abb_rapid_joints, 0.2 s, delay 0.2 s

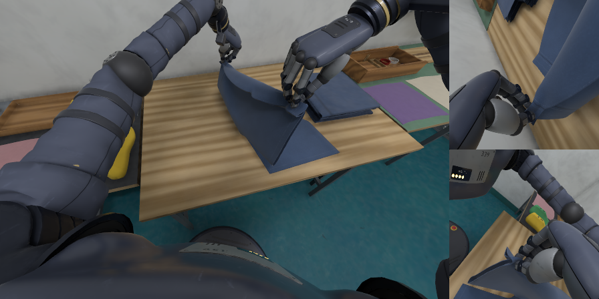R joints 87 36 -55 99 129 -93 -44, 403 -72 281, -7 13 -99, -49 86 15, 0, tips 15 39 124, 21 51 125, 3 48 126, -13 47 122, -28 49 109. L joints 89 14 -67 42 71 -71 -45, 766 150 162, 27 35 -90, -49 85 19, 0, tips 18 -38 124, 22 -54 125, 6 -52 126, -12 -47 122, -28 -49 109. Torso joints 589. Base. Head 12 56. Camera 120 16 488, 55 12 -83, 21 -98 0
T_ROB_R: MoveAbsJ [87.0,35.5,-54.6,99.1,129.2,-92.9,-43.7], vmax, fine, tool0;
T_ROB_R: g_MoveTo 0.0;
T_ROB_R: Set_thumb [14.5,38.6,124.3];
T_ROB_R: Set_index [20.6,51.5,125.5];
T_ROB_R: Set_middle [3.3,48.4,125.8];
T_ROB_R: Set_ring [-12.7,46.9,121.9];
T_ROB_R: Set_little [-27.7,49.3,109.3];
T_ROB_L: MoveAbsJ [89.0,13.9,-66.7,41.8,71.2,-70.8,-45.1], vmax, fine, tool0;
T_ROB_L: g_MoveTo 0.1;
T_ROB_L: Set_thumb [17.5,-37.7,124.0];
T_ROB_L: Set_index [21.6,-54.0,125.3];
T_ROB_L: Set_middle [6.0,-51.8,126.3];
T_ROB_L: Set_ring [-12.4,-47.5,121.9];
T_ROB_L: Set_little [-27.6,-48.9,109.2];
Set_torso [588.9];
Set_base [0.0,0.0,0.0];
Set_head [12.0,56.1];

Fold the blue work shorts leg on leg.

T_ROB_R: MoveAbsJ [87.1,35.5,-54.7,99.0,129.1,-93.0,-43.6], vmax, fine, tool0;
T_ROB_R: Set_thumb [20.7,77.2,103.1];
T_ROB_R: Set_index [19.4,30.4,115.1];
T_ROB_R: Set_middle [5.2,36.9,119.4];
T_ROB_R: Set_ring [-12.7,46.8,121.9];
T_ROB_R: Set_little [-27.5,49.6,109.3];
T_ROB_L: MoveAbsJ [89.1,13.6,-66.6,41.2,71.2,-70.6,-45.5], vmax, fine, tool0;
T_ROB_L: g_MoveTo 0.0;
T_ROB_L: Set_thumb [20.6,-75.0,103.8];
T_ROB_L: Set_index [19.2,-32.9,115.0];
T_ROB_L: Set_middle [5.0,-38.8,119.5];
T_ROB_L: Set_ring [-12.4,-48.2,121.9];
T_ROB_L: Set_little [-27.0,-49.7,109.1];
